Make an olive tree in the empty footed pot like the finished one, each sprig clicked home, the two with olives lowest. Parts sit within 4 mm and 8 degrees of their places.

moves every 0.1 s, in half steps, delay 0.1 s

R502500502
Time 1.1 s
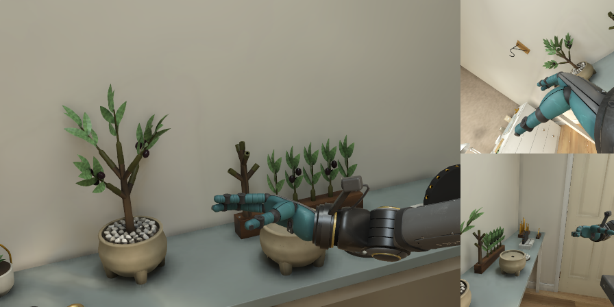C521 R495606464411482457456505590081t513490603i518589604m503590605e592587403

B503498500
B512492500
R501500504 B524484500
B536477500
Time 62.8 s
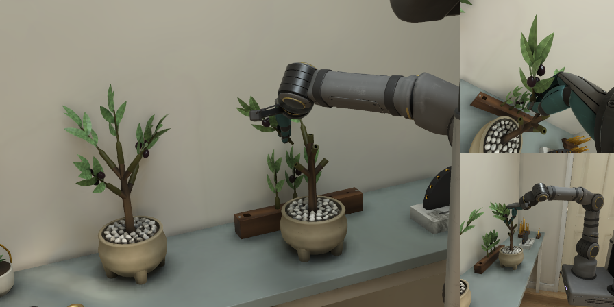C521 R518617565498595531495469595005t513530604i518548605m503548605e586586478

R503550503m500498499
R511534504
hold
R505508503
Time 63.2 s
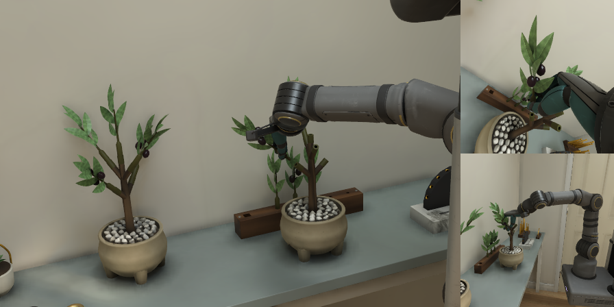C521 R517624565501595530491470595006t513530604i518548605m503548605e584586479

hold
hold
hold
R505504505498502500500
R508508510494504499500
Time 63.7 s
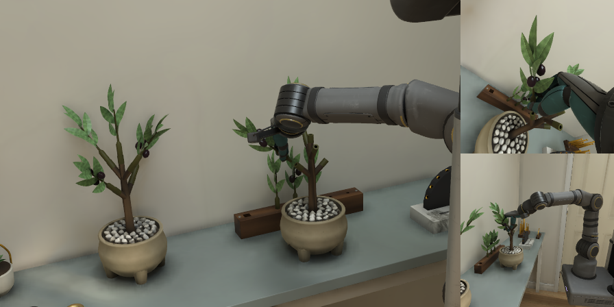C521 R517625565501595530491470595006t513530604i518548605m503548605e585586479

R512510513494506499500
R514512511494506499500
R516514510
R517516506
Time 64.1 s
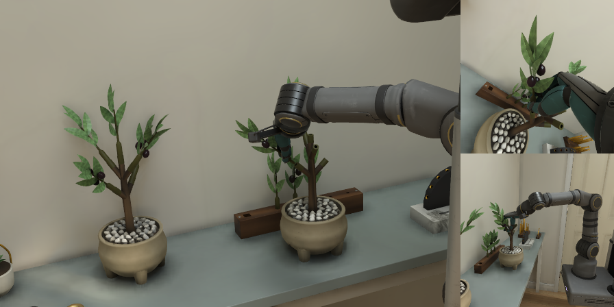C521 R519627566503596527494473596006t513530604i518548605m503548605e584586480

hold
hold
R503502503
hold
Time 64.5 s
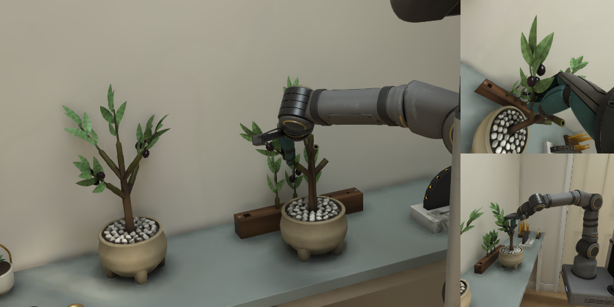C521 R521628567503596527494473596006t513530604i518548605m503548605e585586480

R502500502
hold
Rt500508498i499496499m501497499
R507506504t501514496i499492497m501495498
R513510505t502521492i499487495m501493497
R519516506i499486494m500492496
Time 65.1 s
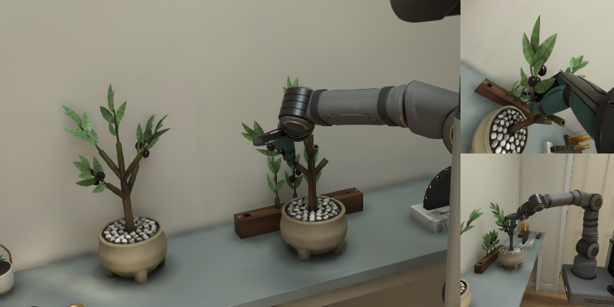C521 R521629567503596527494473596004t513531604i518548605m504548605e585586480

R519516506
R515514505
R511512505t502523490i498486494m501491496
Rt503525488i498484492m501490495
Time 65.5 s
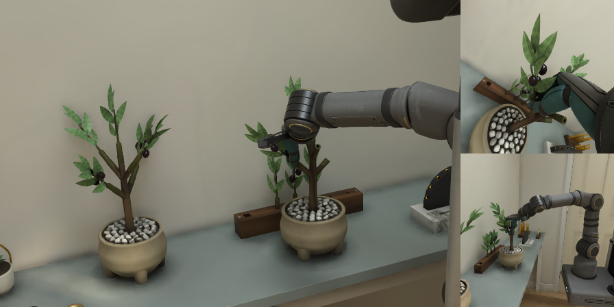C521 R523630567503596528493473596003t513532604i518547605m503547605e586586479

Rt503527486i499482491
hold
Rm500489495
Rt502526487
hold
R502506502
R498502500
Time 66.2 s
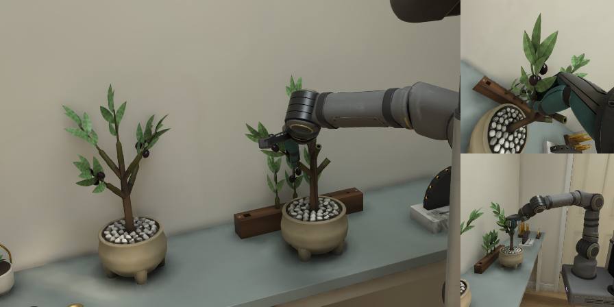C521 R523630567503596528493473596003t513533604i518547605m504548605e586586479

R492498498
R491496496
R491496496
Rt502520492i499487495m500490496
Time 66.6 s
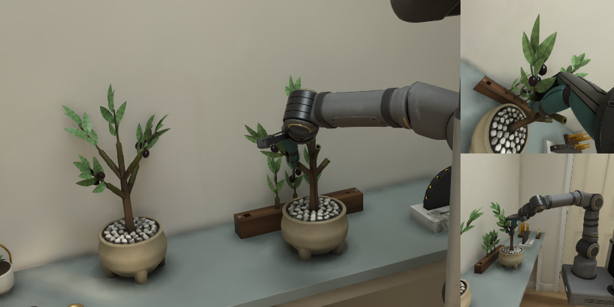C521 R523630567503596527494473596003t512532604i518547605m504548605e586586479

Rt502519493i499488495m500491496
Rt502519492
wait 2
R502500502500498502500t503522490i499485494m500490496
R503500503498496502500t503525488i499484492m500490495
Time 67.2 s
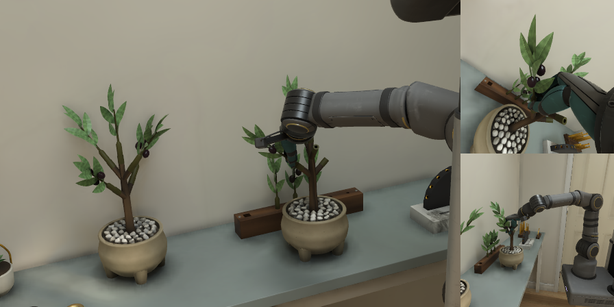C521 R522630566503596527494473596004t512532604i517548605m504548605e585586479

R506502501t503523489i500485493
R506504501496496501500t502515494i502490496m501494497
Rt501505498i501496499m501498499
Rt500499500i499501500m500501500
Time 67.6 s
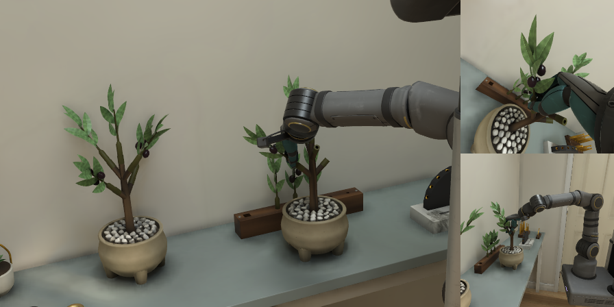C521 R522630566502597526492474596003t512532604i518547605m503548605e586586479

Rt500499500i499502500
Rt500499500i499502500m500502500
Rt500498500i499502500m500503500
Rt500494500i499505500m500506501
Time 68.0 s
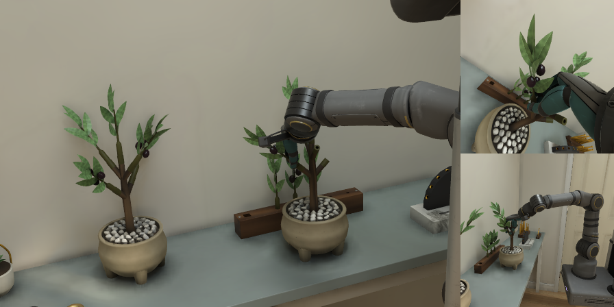C521 R522630566502597525492475596008t512529605i517550606m503550605e586586479

R502500502t500492500i500507500m500509501
Rt500494500i501505500m500505500
Rm500502500
Ri501501500
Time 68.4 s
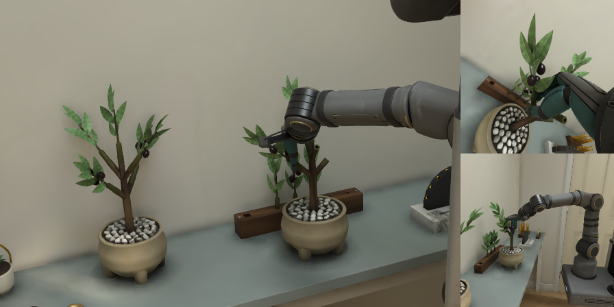C521 R523630566502597525492475596023t512522605i517557605m503557605e586586479

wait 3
R501474494
R504446491500498502500
R514422493494496507500
R528414502487492514500
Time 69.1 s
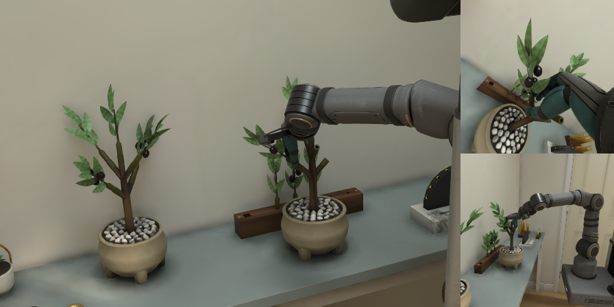C521 R523627566502597525491475596023t512522605i517557605m503557605e587586478

R544406514479488520500
R557404522474484525500
R565410532471482529500
R567424539470482532500
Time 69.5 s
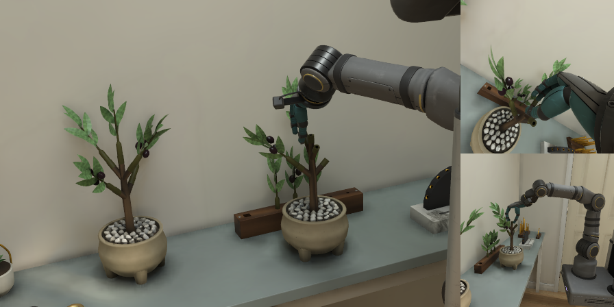C521 R528614566492598516488483598023t512522605i518557605m503557605e590586477

R566454547472482535500
R562484552476482536500
R562522565477486538500
R560556572479488540500
